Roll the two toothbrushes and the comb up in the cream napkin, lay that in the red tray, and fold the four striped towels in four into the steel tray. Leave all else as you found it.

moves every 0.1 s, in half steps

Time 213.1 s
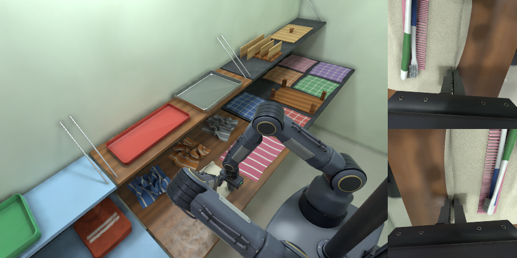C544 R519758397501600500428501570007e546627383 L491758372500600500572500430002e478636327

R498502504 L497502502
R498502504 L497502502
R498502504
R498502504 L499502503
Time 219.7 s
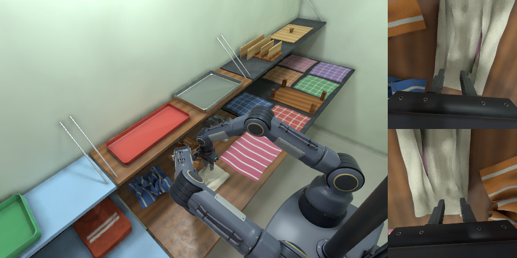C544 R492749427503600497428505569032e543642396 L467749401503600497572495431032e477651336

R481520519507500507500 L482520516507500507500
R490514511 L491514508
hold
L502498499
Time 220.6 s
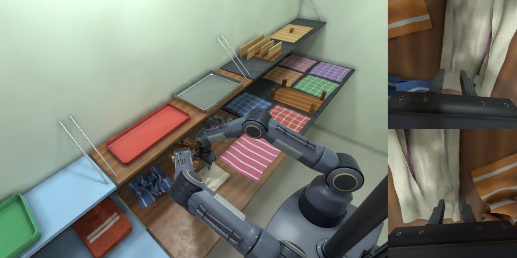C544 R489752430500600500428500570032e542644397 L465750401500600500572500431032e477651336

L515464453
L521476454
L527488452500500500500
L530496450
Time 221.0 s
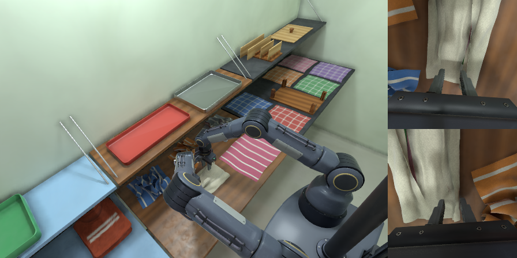C544 R489752430500600500428500570032e542644397 L469745392500600500572500431032e475642329

L528502454
L523506465
L515512479
L508518490
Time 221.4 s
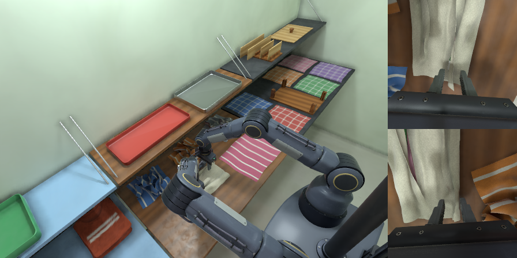C544 R489752430500600500428500570032e542644397 L473748386500600500572500431032e475638325

L505522497
L504520500
L501514502
L496508505
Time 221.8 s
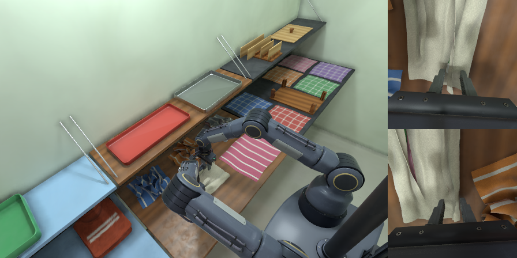C544 R489752430500600500428500570032e542644397 L473751386500600500572500431032e475641327

L489502509
L487500513
L485500517
L484500520
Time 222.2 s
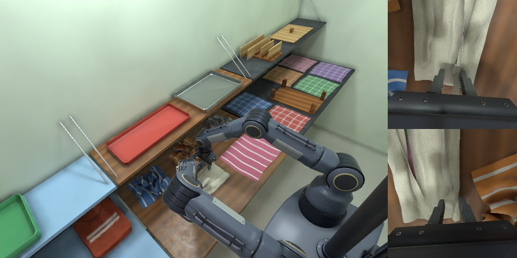C544 R489752430500600500428500570032e542644397 L470752389500600500572500431032e474643328

L482500521
L483500522
L484500524
L486498527
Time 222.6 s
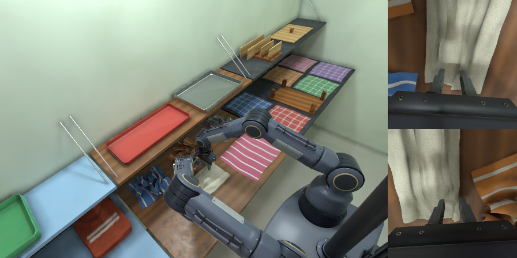C544 R489752430500600500428500570032e542644397 L466752394500600500572500431032e474647330

L491500531
L493500535
L496500538
L495498541
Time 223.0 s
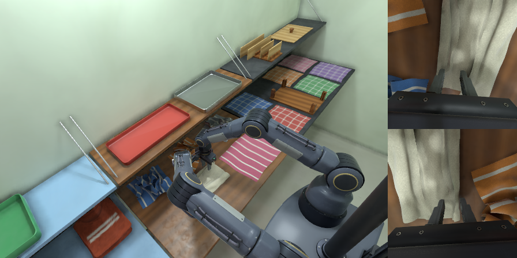C544 R489752430500600500428500570032e542644397 L465752401500600500572500431032e476651335

L498498527
hold
hold
L502498499
R501500497
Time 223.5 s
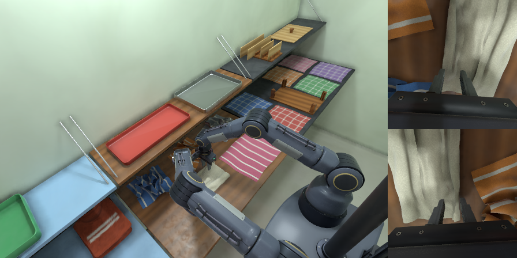C544 R489752430500600500428500570032e542644397 L464752404500600500572500431032e477654337

R496506493 L498504497
R490512487 L495508492
R488514484 L494512490
R489512486 L495510492
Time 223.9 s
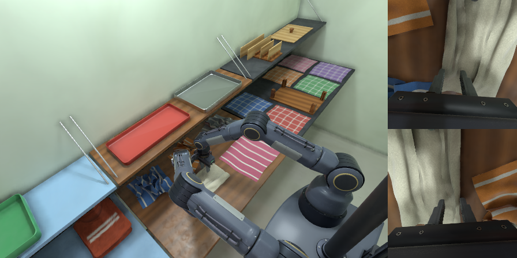C544 R487754427500600500428500570032e541646396 L463754403500600500572500431032e476654337

R494510490 L497510495
R497510495 L498508497
R498508497 L501508497
R502508499 L501506497
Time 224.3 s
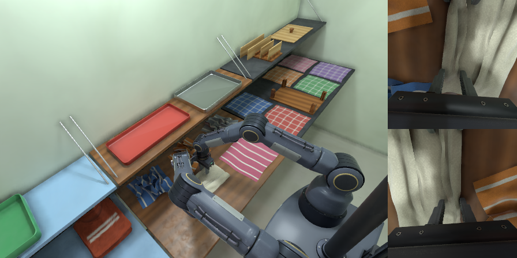C544 R486756426500600500428500570032e540649395 L462756402500600500572500431032e476656337

R502504499 L502506499
R503504501500500500494 L502504499500500500494
R502500499 L503502498
R503500498500500500488 L502498496500500500487
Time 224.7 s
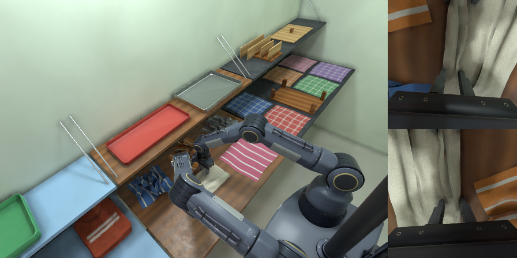C544 R486757426500600500428500570032e540649396 L463757402500600500572500430020e476656337

R505498497 L504498495
R505498497500500500486 L505498497500500500494
L505498497
R503498498500500500496 L503498498500500500495
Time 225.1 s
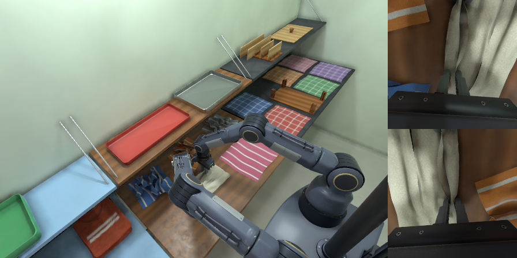C544 R487757426500600499428501570007e540649395 L463757402500600500572500430008e476656337

R503498498 L505498497
R505498497501500502495
L504498495
R505500497
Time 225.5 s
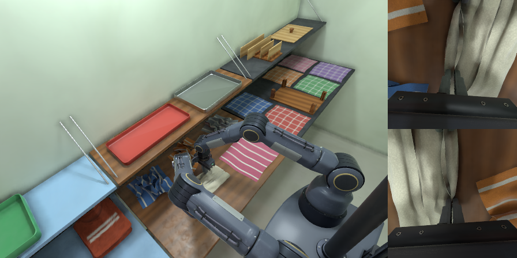C544 R487757426500600500428500570002e540648395 L464757401500600500572500430007e476655337

hold
hold
hold
R503494498 L503494498
R503488498 L503488498
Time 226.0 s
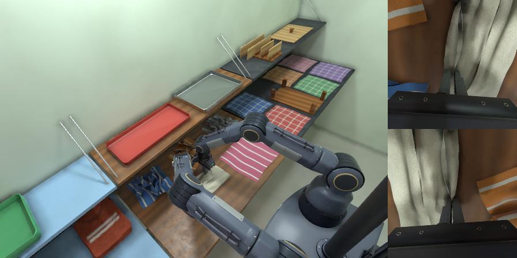C544 R488757425500600500428500570002e540648395 L464757401500600500572500431007e475655336

R503482498 L505482497
R504480495 L505480497501500502500
R506476494504500502500 L507476496503500505500
R507472493505500504500 L507472493506500506500
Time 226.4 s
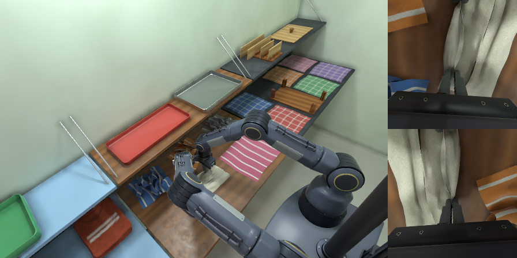C544 R488753425499600501428498570002e541644394 L465753400498600501572502431007e476651335

R509466492507500507500 L509466492506500506500e500470481
R513464490507500507500 L509464492506500506500e500470481
R513460490507500507500 L511460491507500507500
R513460490506500506500 L511460491507500507500
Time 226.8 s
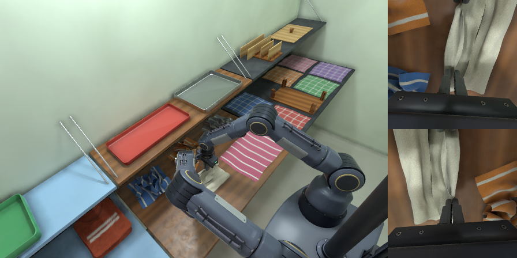C544 R490745423493600506428491569002e544635391 L466745399494600506572509431007e476643331

R509474492 L507474493
hold
L502498499
hold
